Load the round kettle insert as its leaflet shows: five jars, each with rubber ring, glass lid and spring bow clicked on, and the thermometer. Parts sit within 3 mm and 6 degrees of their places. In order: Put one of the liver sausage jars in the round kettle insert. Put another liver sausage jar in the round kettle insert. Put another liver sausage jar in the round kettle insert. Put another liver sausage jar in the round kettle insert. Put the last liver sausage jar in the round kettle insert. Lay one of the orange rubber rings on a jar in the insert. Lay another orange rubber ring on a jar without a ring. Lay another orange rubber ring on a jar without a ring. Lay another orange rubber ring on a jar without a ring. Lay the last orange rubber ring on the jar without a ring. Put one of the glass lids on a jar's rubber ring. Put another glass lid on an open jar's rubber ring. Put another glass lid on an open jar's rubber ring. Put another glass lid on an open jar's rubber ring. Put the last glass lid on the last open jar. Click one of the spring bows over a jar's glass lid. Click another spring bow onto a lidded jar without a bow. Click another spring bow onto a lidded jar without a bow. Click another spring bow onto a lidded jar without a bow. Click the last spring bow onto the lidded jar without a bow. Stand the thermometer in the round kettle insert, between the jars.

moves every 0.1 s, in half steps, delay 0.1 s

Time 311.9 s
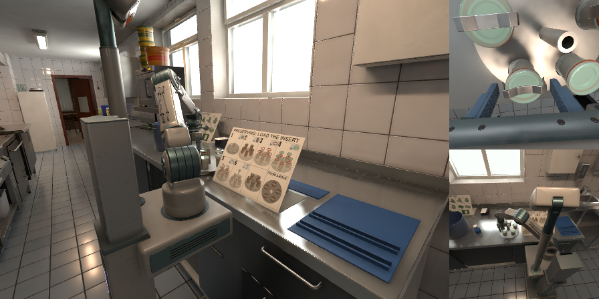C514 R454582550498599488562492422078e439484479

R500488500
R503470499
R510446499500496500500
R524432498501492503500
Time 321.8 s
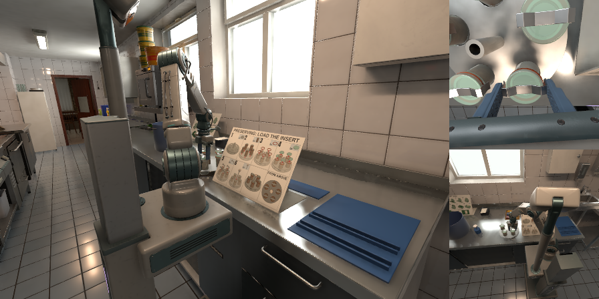C514 R470581531494600507563509423064e452468461

R500468500
R500464500
R499472497
R498482499
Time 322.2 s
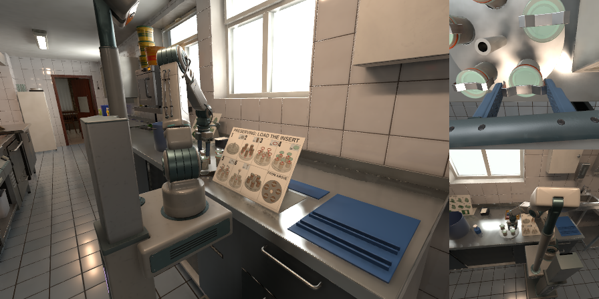C514 R470576531494600507563509423064e453467458

Re492500498
hold
R500502500
R500502500
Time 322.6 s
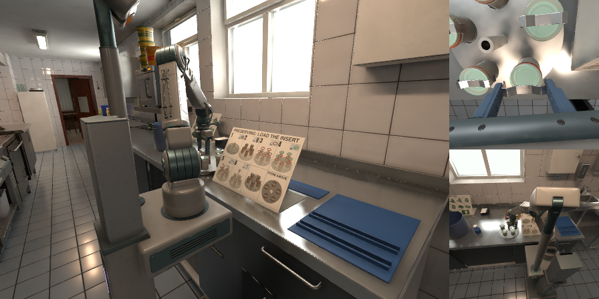C514 R470574531494600507563509423064e452466457

R500510500500498500500
R499522502498494499500
R502528501
R502530501
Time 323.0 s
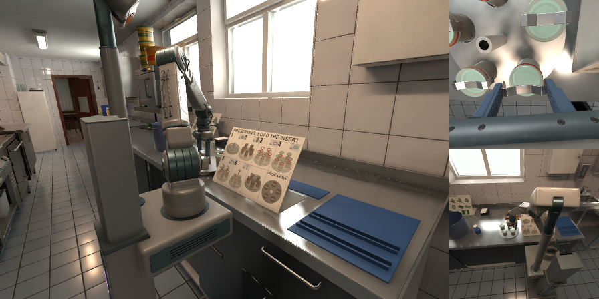C514 R469577531495600506565508424064e452467458

R501530498
R500528500
R500526500
R500522500
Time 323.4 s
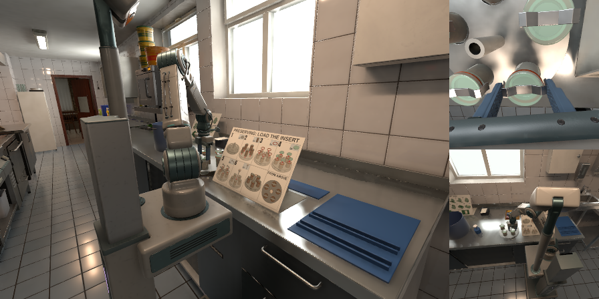C514 R470583531495600506565508424064e451469462

hold
R500518500
R500506500
R500494500502500501500
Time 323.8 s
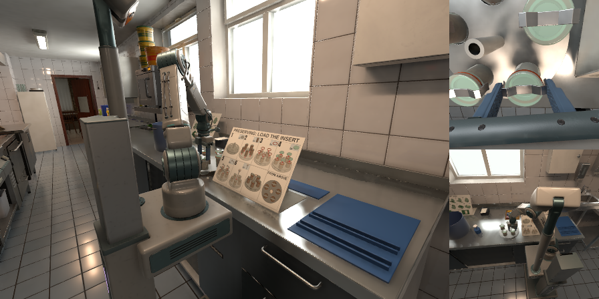C514 R470583531495600506565508424064e451469463

R500492500
hold
R500496500
hold
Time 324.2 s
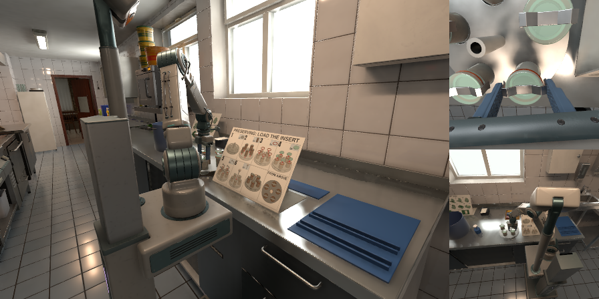C514 R470582531495600507565508424064e452468461

hold
hold
R500510500
R500520500
R500524500
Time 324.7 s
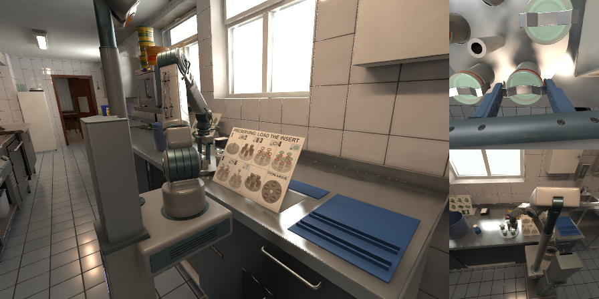C514 R470582531495600507565508424064e452469461

R500526500
R500528500
R500524500
R500510500
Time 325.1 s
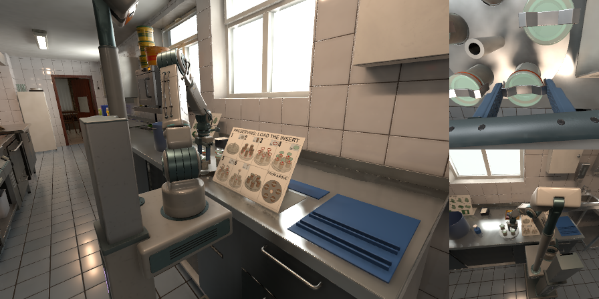C514 R470583531495600507565508424064e452469462

R500494500
R500492500
hold
hold
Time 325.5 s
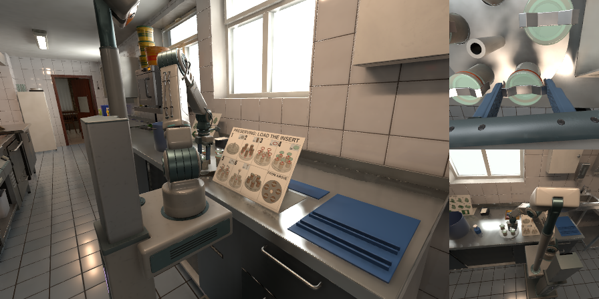C514 R470582531495600506565508424064e452469461

hold
R500482500
R500468500
R501462498
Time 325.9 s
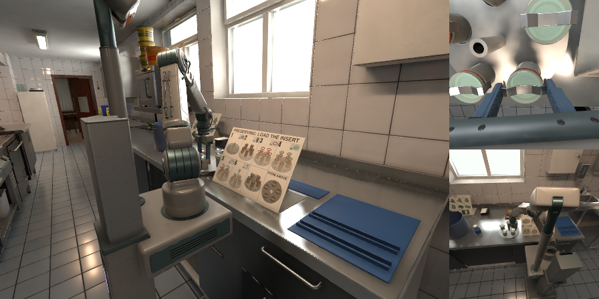C514 R470579531495600507565509424064e452468461

R501470498
R498484499
R498494499
hold
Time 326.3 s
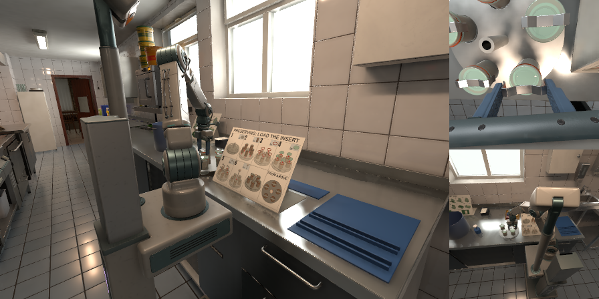C514 R470574531495600507565509424064e453466457

hold
R499512502
R499522502498500499500
R499530502
R500530500
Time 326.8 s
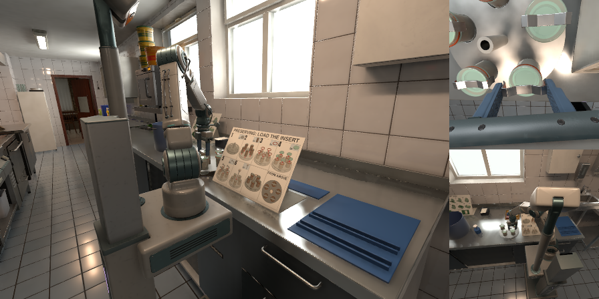C514 R470577531495600506565508424064e452467459

R501530498
R500528500
R497526501
R499522502502500501500e493508512
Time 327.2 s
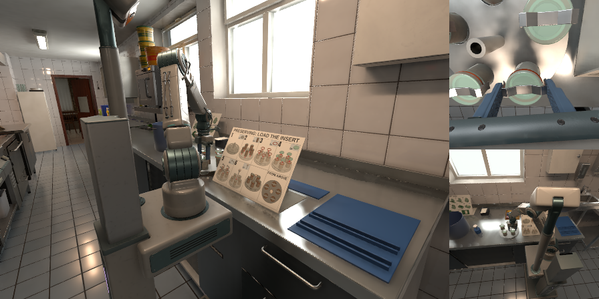C514 R470582531495600505565507424064e452469462

R499522502
R497520501
R497508501
R497494501
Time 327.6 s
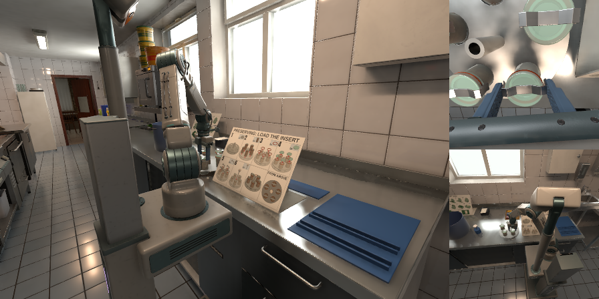C514 R470583531495600506565508424064e451469463

R499492502
hold
hold
hold
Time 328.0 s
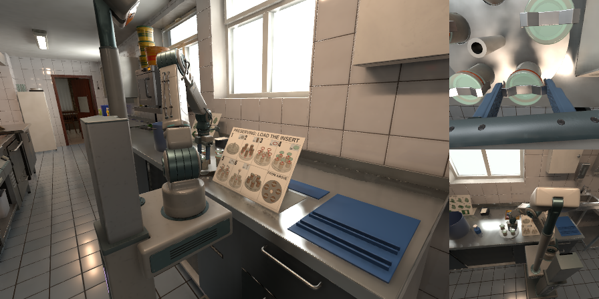C514 R470582531495600506565508424064e451469462

R498508499
R498518499
R500524500
R499526502
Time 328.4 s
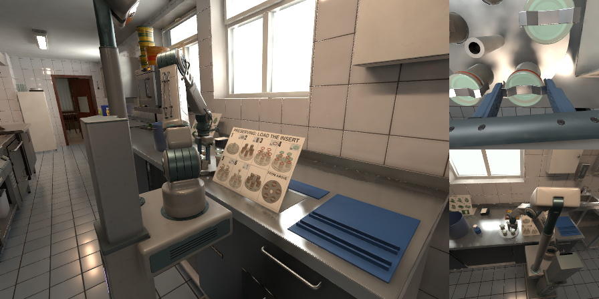C514 R470583531495600506565508424064e451469462

R499528502
R499526502
R499510502
R499494502
R499492502
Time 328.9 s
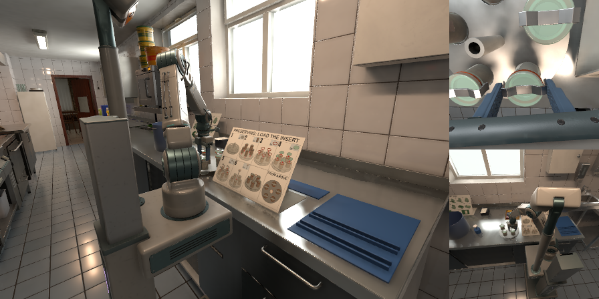C514 R470583531495600506565507424064e451469462

hold
hold
hold
R500482500
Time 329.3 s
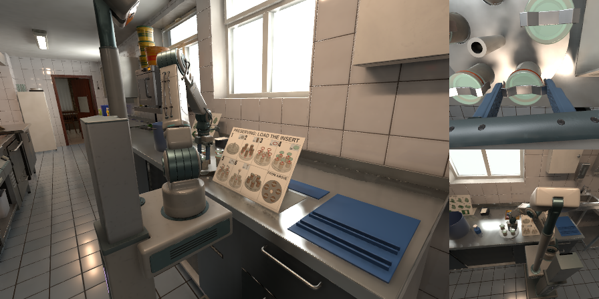C514 R469582531495600506565508424064e451469461

R500468500
R501462498
R501470498
R501484498
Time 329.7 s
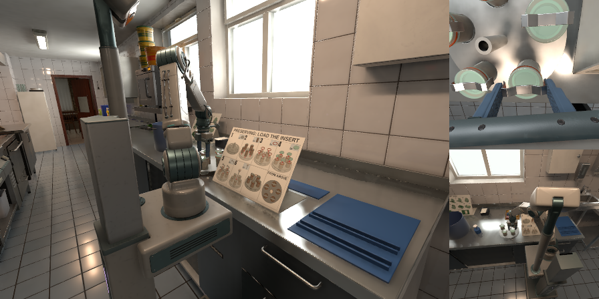C514 R470577531495600506565508424064e452467458

R500494500
hold
hold
R500512500
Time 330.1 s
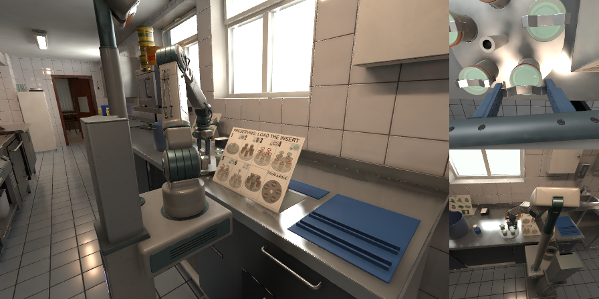C514 R469574531495600506565508424064e452466457

R497522501
R497528501
R497528501
R500530500
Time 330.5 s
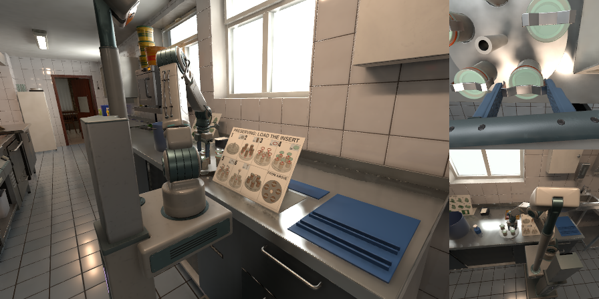C514 R469579531495600506565508424064e452467459

R500530500
R500526500
R497524501
hold
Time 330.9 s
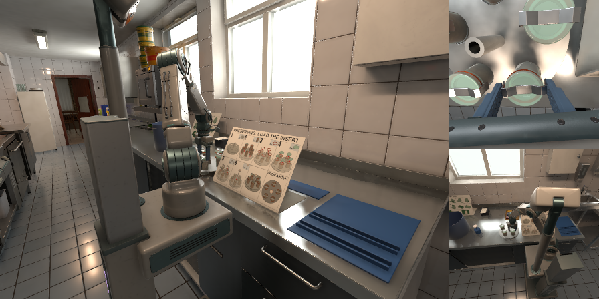C514 R469583531495600506565508424064e452469462

R497520501
R497508501
R497494501
R497492501
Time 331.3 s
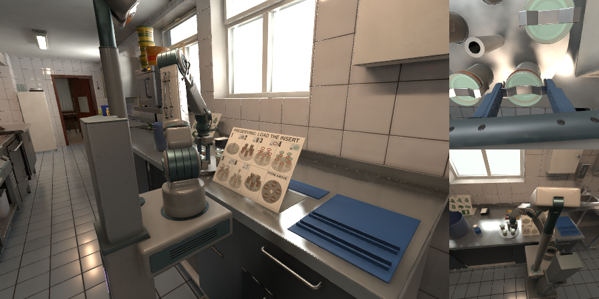C514 R469583531495600506565508424064e452469462

hold
hold
hold
R499508502
R499518502
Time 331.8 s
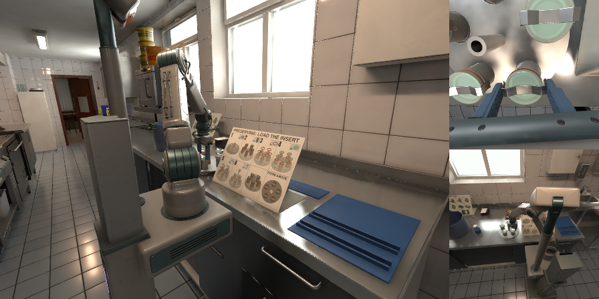C514 R469582531495600506565508424064e452468461

R499524502
R499530502e493512517
hold
R499526502
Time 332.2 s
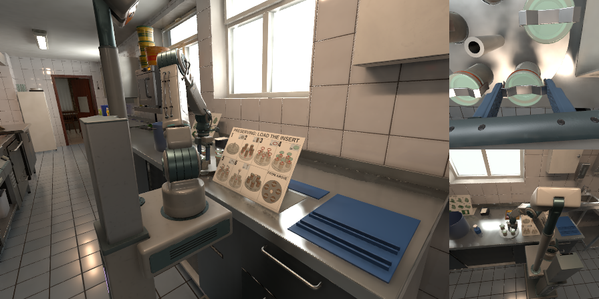C514 R469583531495600506565508424064e451469462

R497510501
R497494501
R499492502
hold
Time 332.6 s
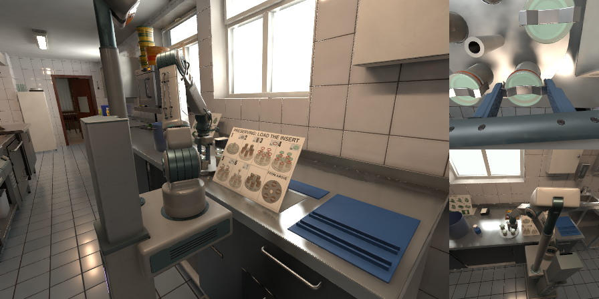C514 R469582531495600506565508424064e451469462

hold
hold
R497482501
R497468501
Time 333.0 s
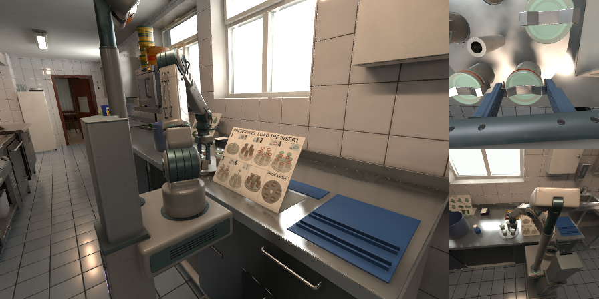C514 R469582531495600506565508424064e451469461

R500464500
R503470499
R503482499
hold
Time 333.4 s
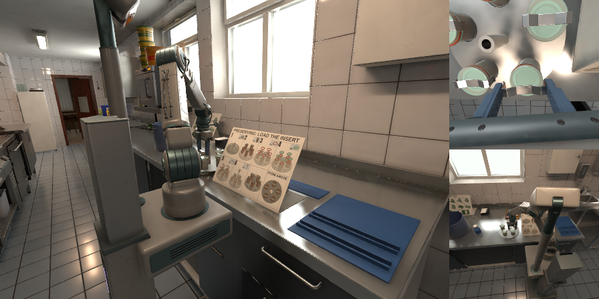C514 R469575531495600506565508424064e452467458

hold
hold
R499510497498502499500
R497520494498504496500
R497528494498502496500
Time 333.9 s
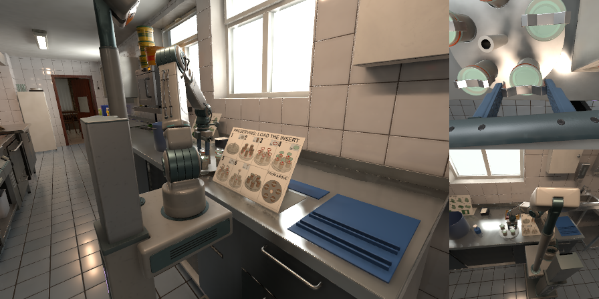C514 R469576531495600505564507424064e452467458

R499528497
R501528498
R500528500
R500526500
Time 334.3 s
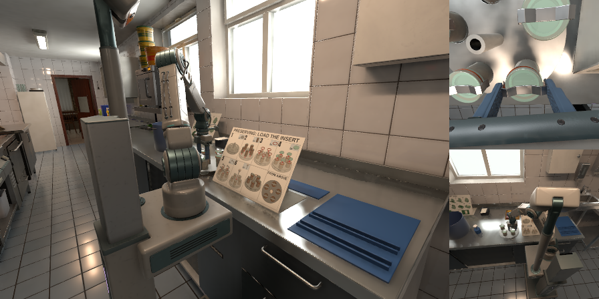C514 R469581530497600505564506423064e450468461

R500522500
R500522500
R498518499
R498504499
R498492499
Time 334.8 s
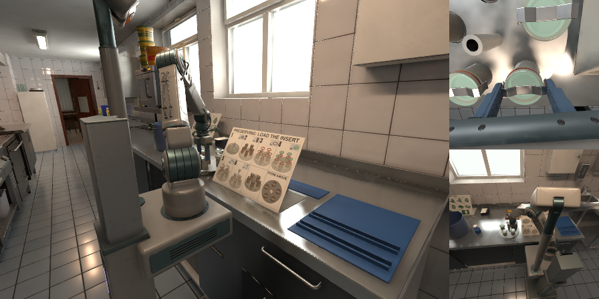C514 R469583530497600505564506423064e450469462

R500488500
hold
hold
hold
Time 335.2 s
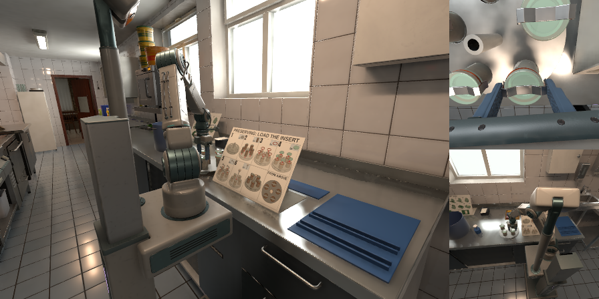C514 R469582530497600504564505423064e451469461

R497502501
R497506501502500501514
hold
R500502500
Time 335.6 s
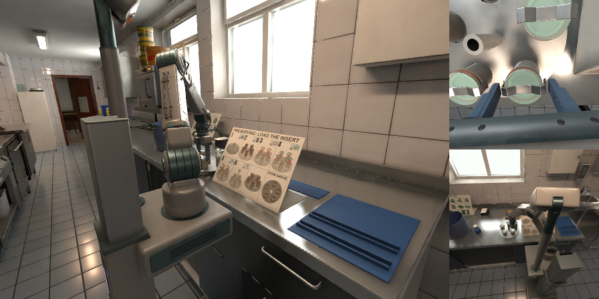C514 R469582530497600505564506423078e450469461

hold
R501500498
R500490500
R500476500
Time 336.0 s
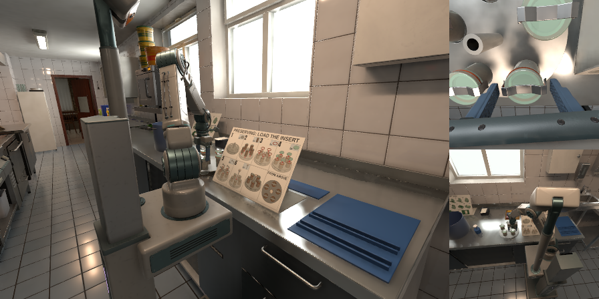C514 R469582530497600505564506423078e451469461

R502456501500504500500
R501440498498508499488
R501436498495520497500
R501442498491530495500e485494482
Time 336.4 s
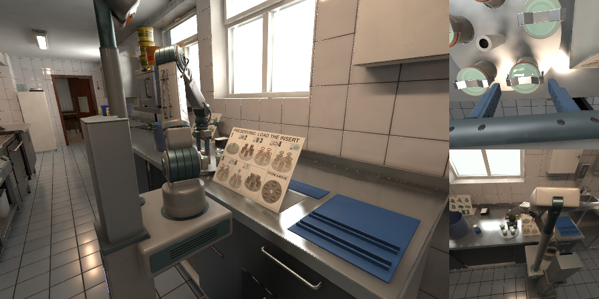C514 R469572530497600504561505421066e451466457

R501460498491528495500
R501474498495518497500
hold
hold
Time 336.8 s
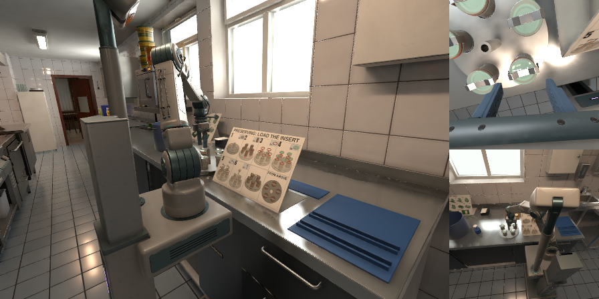C514 R469565530500600500546500411066e449465454

hold
hold
R500500500500502500500
B497500503
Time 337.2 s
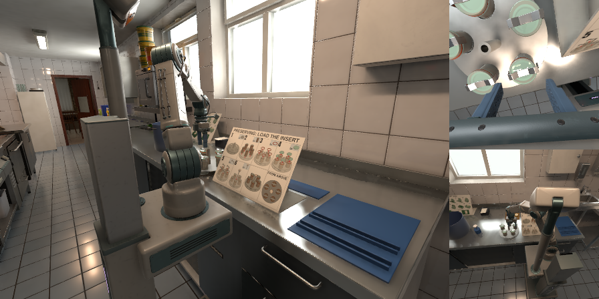C514 R469565530500600500546500411066e449465454

B489500511
B477500525
R495498497 B465499542
R493498496500498500500 B454497559
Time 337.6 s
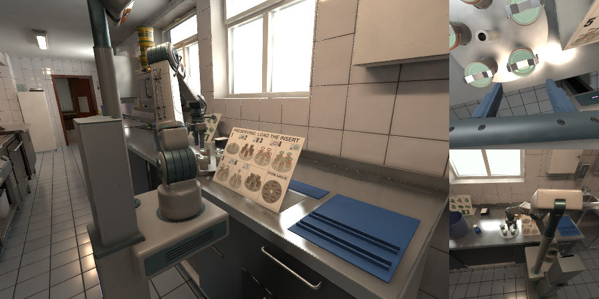C514 R462565527500600500547500412066e445465451

R494498499 B444496568
B437495573
B433494575
B432493578
